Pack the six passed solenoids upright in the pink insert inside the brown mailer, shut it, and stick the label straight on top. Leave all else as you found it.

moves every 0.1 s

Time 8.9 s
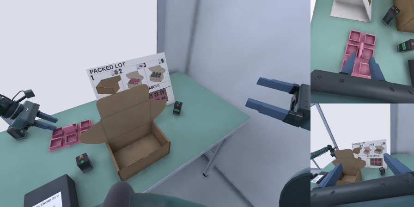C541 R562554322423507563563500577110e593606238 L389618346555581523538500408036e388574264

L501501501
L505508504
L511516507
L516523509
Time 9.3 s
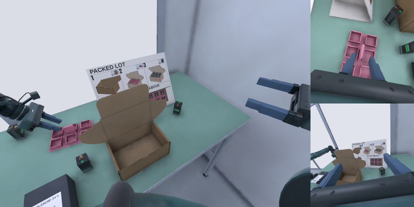C541 R562554322423507563563500577110e593606238 L391621348555581523539500408036e390575266

L518527510
L515524508
L512518505
L506509503
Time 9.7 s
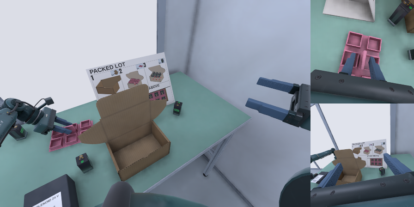C542 R562554322423507563563500577110e593606238 L398632351555581522539500408036e395577269

L502503501
hold
L500500500500500501464
hold
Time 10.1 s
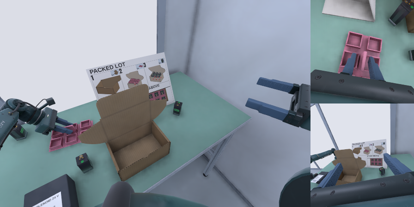C541 R562554322423507563563500577110e593606238 L398632351554581523539500408033e395577269

hold
hold
hold
hold
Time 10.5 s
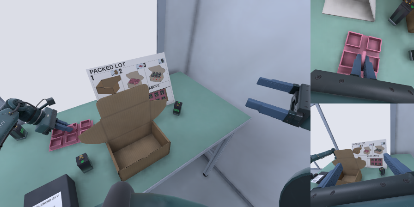C541 R562554322423507563563500577110e593606238 L398632351554581523539500408008e395577269

L500498500
L500489500
L500476500
L500462498e491497493
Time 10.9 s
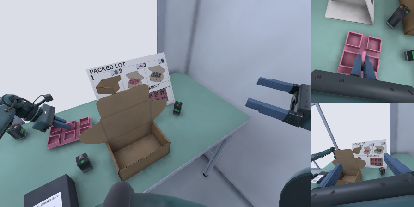C542 R562554322423507563563500577110e593606238 L399627351554581523539500408007e394577268

L499453495
L499449489500500499500
L499448483
L500452475
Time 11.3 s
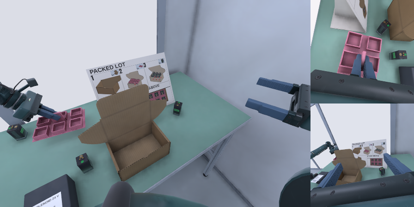C542 R562554322423507563563500577110e593606238 L398603346554581523539500408007e387575262

L500455468500501499500
L499459463500501498500
L500461461
L505463459e480491467
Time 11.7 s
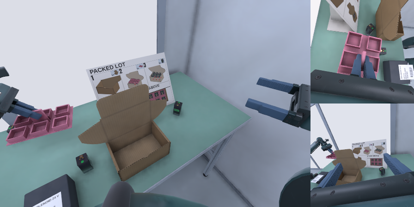C542 R562554322423507563563500577110e593606238 L398588332555580523539500408007e378572250

L511467459500501498500e481489466
L518472458e485493465
L525476458500500499500
L533482460
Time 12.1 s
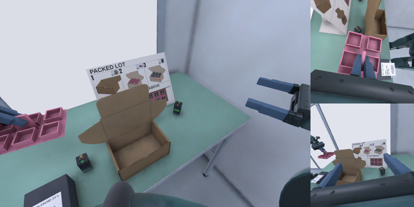C541 R562554322423507563563500577110e593606238 L407574312555580524539501408007e372569235

L538488462500500499500
L542493466
L545497469
L547503476500499499500
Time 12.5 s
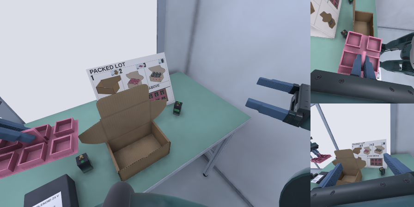C541 R562554322423507563563500577110e593606238 L426572297556580524539500408007e369567225

L550508482500498499500
L552513492499498500500
L551517502500497500500
L549521510500497500500
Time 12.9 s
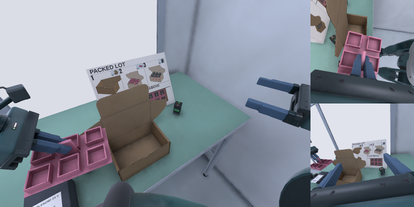C542 R562554322423507563563500577110e593606238 L448579295554580526543500410007e372572232

L547523515500496500500
L544525521500496500500
L542526525500496500500e534528535
L540527528500496500500
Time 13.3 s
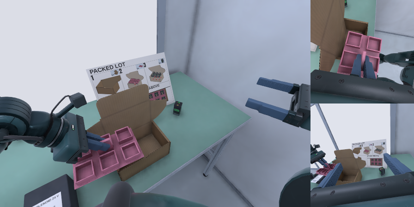C542 R562554322423507563563500577110e593606238 L466589304553580528547500412007e384583248

L538528530500496501500
L534527531500495501500
L531526530500496501500
L524521524500497500500
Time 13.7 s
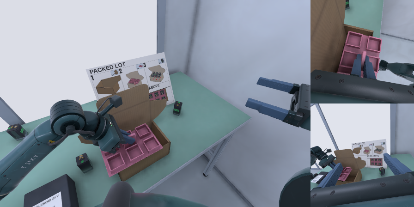C542 R562554322423507563564500577110e593606238 L480600317550581530552500415007e398591259

L515514516500498500500
L507507509
L502503503
hold
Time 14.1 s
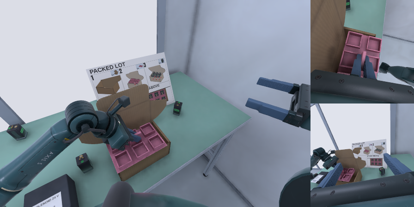C542 R562554322423507563563500577110e593606238 L483603320550581531554500416007e402592261

L500500500
L500500502
L500501508500499500500
L501504515
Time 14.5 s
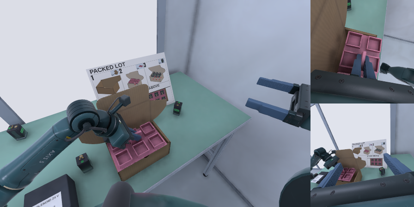C541 R562554322423507563563500577110e593606238 L483604321550581531554500416007e403592262

L501512515
L500521511
L500528505
L500532502
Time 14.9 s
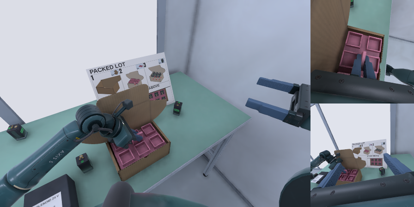C542 R562554322423507563563500577110e593606238 L484612326549581532554500416007e404594261

L500533500
L500532499
L500527499
L499522500
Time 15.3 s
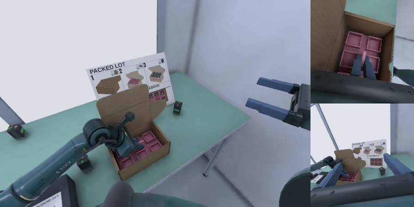C541 R562554322423507563563500577110e593606238 L484626326549581532554500416007e405597257

L499516500
L500513499
L500507499
hold
